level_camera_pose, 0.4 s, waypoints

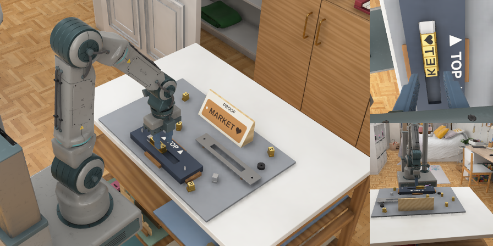R -66 1144 1214, 0 100 0, 78 0 63, 34. Camera 1218, 0 66 75, 100 0 0
R483786553500600500578500563034

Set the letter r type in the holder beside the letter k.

R504789519500600500592500540034
